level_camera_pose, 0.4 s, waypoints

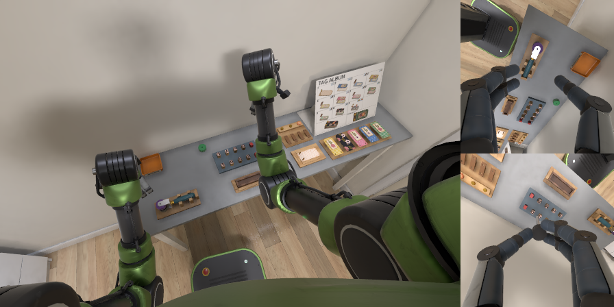R 110 549 515, 0 100 1, -52 1 -86, 11, tips 0 -14 144, 12 13 146, -12 15 146. L -296 625 260, 0 100 0, -65 0 76, 51, tips 0 34 145, 12 -33 146, -12 -33 146. Base. Camera 921, 0 86 52, 100 0 0
R528637379500600501448501414011t500500500i500500500m500500500 L426656315500600500435500576051t500500500i500500500m500500500 B500500500

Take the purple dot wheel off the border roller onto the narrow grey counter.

R528664379500600501448501414000t500515493i500488495m500487495 L426683315500600500436500576050
